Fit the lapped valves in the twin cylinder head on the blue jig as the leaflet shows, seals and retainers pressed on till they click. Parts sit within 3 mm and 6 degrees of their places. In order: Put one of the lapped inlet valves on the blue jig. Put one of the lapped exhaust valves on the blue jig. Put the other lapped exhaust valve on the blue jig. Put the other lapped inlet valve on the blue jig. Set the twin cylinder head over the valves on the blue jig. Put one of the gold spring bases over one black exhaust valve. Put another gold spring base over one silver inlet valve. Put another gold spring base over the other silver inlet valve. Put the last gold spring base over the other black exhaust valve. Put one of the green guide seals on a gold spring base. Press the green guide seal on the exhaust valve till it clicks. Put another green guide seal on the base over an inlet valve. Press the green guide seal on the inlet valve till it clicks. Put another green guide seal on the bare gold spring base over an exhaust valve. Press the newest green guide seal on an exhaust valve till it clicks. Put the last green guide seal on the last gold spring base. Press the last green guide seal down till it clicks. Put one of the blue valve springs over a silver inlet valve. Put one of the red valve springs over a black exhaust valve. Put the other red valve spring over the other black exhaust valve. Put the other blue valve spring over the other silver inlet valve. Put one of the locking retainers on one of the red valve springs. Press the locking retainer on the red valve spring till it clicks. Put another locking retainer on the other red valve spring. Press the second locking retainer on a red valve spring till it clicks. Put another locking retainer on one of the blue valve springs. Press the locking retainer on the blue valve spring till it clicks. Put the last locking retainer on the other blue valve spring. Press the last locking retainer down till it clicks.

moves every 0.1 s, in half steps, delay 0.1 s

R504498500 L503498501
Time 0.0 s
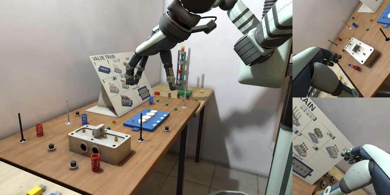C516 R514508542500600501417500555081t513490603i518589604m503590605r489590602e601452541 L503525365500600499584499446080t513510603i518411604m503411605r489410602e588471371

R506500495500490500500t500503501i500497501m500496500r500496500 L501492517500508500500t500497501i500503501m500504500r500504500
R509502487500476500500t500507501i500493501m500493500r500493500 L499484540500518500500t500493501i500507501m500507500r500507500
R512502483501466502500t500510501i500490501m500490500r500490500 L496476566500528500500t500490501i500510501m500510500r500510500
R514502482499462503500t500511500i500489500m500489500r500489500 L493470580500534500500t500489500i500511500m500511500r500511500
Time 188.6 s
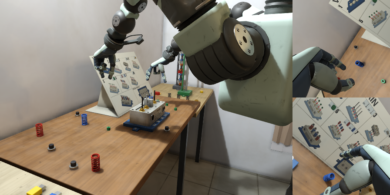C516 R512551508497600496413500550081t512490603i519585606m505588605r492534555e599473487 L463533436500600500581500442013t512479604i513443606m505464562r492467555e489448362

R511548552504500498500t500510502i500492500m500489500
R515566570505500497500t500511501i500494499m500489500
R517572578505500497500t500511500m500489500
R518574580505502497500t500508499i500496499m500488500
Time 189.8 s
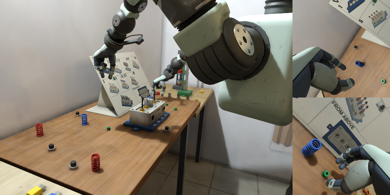C516 R517576536501600501414500551031t512516604i520562605m505558605r492534555e592492491 L463533436500600500581500442013t512479604i513443606m505464562r492467555e489448362

Rr500500501
R501500497t500502500i500499500
R499516498t500504499i500498499m500498499r500500499
R499534498t500500501i500499500m500499500
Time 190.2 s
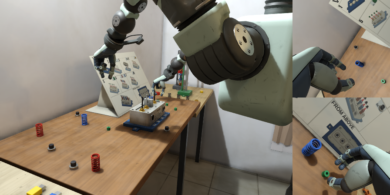C516 R517576536501600501414500551026t513519604i520558605m505558605r492534556e592492491 L463533436500600500581500442013t512479604i513443606m505464562r492467555e489448362

R501540497t500499500i501500500e493540503
R501534497t500503500i500498500m500499500r500500499e495536503
R502520499t500502500i500500501m500501500r500500501e496522500
Ri499500500e493510499
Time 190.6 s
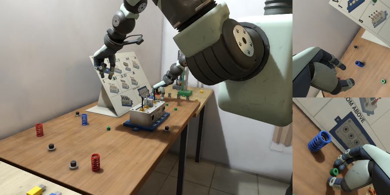C516 R517584536501600501414501551023t513520604i520557605m505556605r492534555e591498492 L463533436500600500581500442013t512479604i513443606m505464562r492467555e489449362

Ri500501500r500500501
Rt500501500i500497500m500499500
Rt500504500i500495500m500495500
Rt500505500i500495500
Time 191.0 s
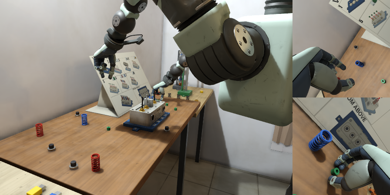C516 R517585536501600501414500551022t513522604i520556606m505557605r492534556e591499492 L463533436500600500581500442013t512479604i513443606m505464562r492467555e489448362

Ri500495500m500495500
Rt500504500m500496500
Rt500503499i500498499m500498499r500500499
Rt499500500i500499500m500499500
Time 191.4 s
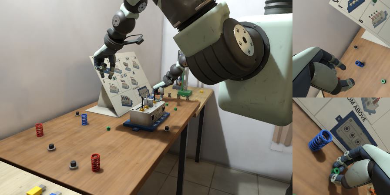C516 R517585536501600501414500551011t513527604i520551606m505551605r492534556e591499492 L463533436500600500581500442013t512479604i513443606m505464562r492467555e489448362

hold
Rt500503500i500497500m500498500r500500499
Rt501504499r500500498
Ri500498499
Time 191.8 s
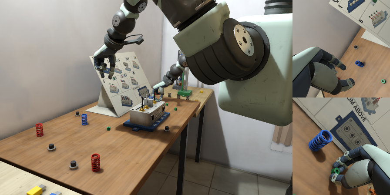C516 R517585536501600501414500551009t512527604i520549606m505550605r492534555e591499492 L463533436500600500581500442013t512479604i513443606m505464562r492467555e489448362

Rt501504499i500497499m500498499r500500498
Rt500503499r500501498
hold
hold
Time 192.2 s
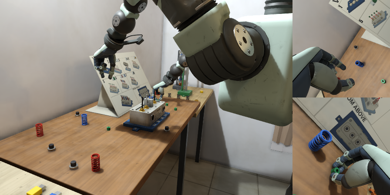C516 R517585536501600501414500551008t513528604i520549605m505549605r492534552e591499492 L463533436500600500581500442013t512479604i513443606m505464562r492467555e489448362

R502478495t500504499r500500499
R499458489500498500500
R494440468
R488432442500496500500
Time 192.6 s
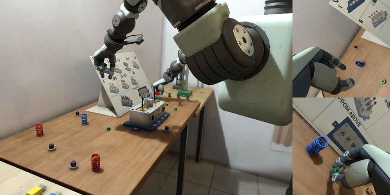C516 R516577533501600501413500550008t512528604i520548605m505549605r492535551e592493491 L463533436500600500581500442013t512479604i513443606m505464562r492467555e489448362

R483432422500494500500
R481442412
R478450406500496500500
R477454405500496500500
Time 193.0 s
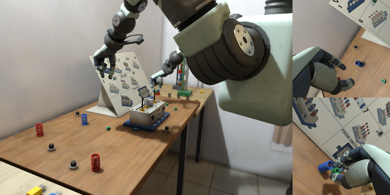C516 R513566518501600501412500548008t512528604i520548605m505549605r492535551e594484490 L463533436500600500581500442013t512479604i513443606m505464562r492467555e489448362

R478456402498494501500
R477460400
R477462400500496500500
R477464400500496500500
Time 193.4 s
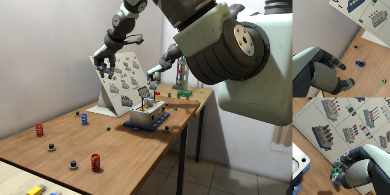C516 R508557497500600501411500545008t512528604i520548605m505549605r492535551e592475485 L463533436500600500581500442013t512479604i513443606m505464562r492467555e489448362

R477466400500496500500e468476473
R477468398499494498500
R477470398
R478476397500496500500
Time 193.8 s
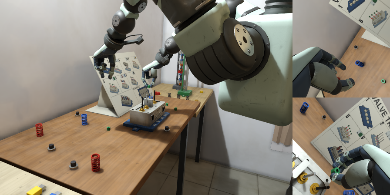C516 R503550476501600501409500541008t512528604i520548605m505549605r492535551e586468479 L463533436500600500581500442013t512479604i513443606m505464562r492467555e489448362

R478484397500494500500
R478496402500494500500
R483514426500496500500
R491528453498496501500
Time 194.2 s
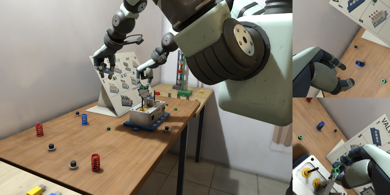C516 R497548455500600501408500538008t512528604i520548605m505549605r492535551e576464469 L463533436500600500581500442013t512479604i513443606m505464562r492467555e489448362

R500522480
R502508495
hold
hold
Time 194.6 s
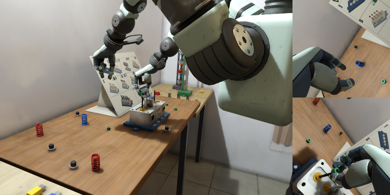C516 R496552451500600501407500537008t512528604i520548605m505549605r492535551e572465467 L463533436500600500581500442013t512479604i513443606m505464562r492467555e489448362

Rt502504499i499497499
hold
R504498503
hold
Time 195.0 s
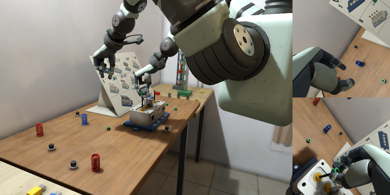C516 R496552451500600501407500537008t513528604i520548605m505549605r492535551e571465467 L463533436500600500581500442013t512479604i513443606m505464562r492467555e489448362

hold
hold
R504502500502500499500
R504504500
R504508498t500504499m500499500
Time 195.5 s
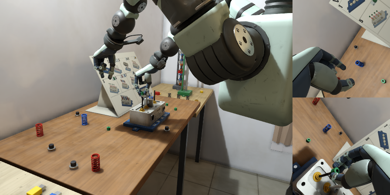C516 R497552452501600501407500537008t513528604i520548605m505549605r492535551e571465467 L463533436500600500581500442013t512479604i513443606m505464562r492467555e489448362

R504514498
R502524499
R503532501
R503542501e485532511
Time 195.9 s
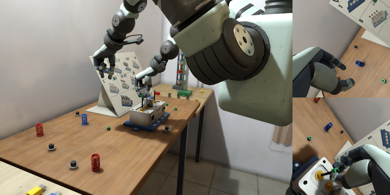C516 R497555451501600501407500537008t513528604i520548605m505549605r492535551e570467467 L463533436500600500581500442013t512479604i513443606m505464562r492467555e489448362

R503546501e484536512
R503540501
R502526499
R504512498
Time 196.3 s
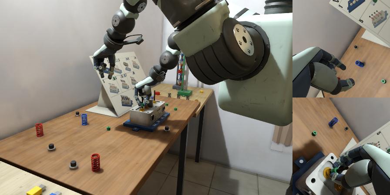C516 R497565452501600501407500537008t513528604i520548605m505549605r492535551e567473469 L463533436500600500581500442013t512479604i513443606m505464562r492467555e489448362

hold
hold
R503500501
Rt500502500i499498500
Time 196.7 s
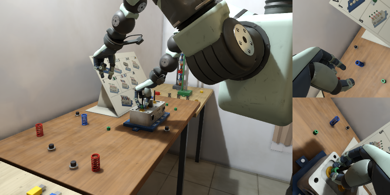C516 R497566451501600501407500537008t513528604i520548605m505549605r492535551e566474469 L463533436500600500581500442013t512479604i513443606m505464562r492467555e489448362

Rt500501500i500499500
Rt500499500i500501500m500501500
hold
Rt500499500i500501500m500502500
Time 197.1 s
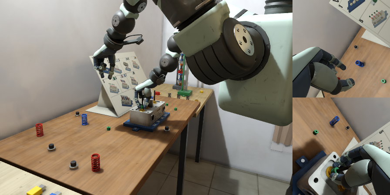C516 R497566452501600501407500537009t513527604i520549606m505549605r492535551e566474469 L463533436500600500581500442013t512479604i513443606m505464562r492467555e489448362

Rt500499500i500501500m500502500
Rt500498500i500502500m500503500
Ri500502500m500502500
Rt500499500
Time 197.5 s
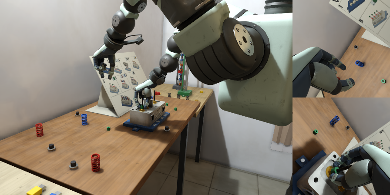C516 R497566452501600501407500537013t513526604i520551606m505552605r492535551e566474469 L463533436500600500581500442013t512479604i513443606m505464562r492467555e489448362

Ri500502500m500501500r500500502
R502496499m500501500r500499503
R502484499r500499503
R505474497r500500503
R513480494r500500502
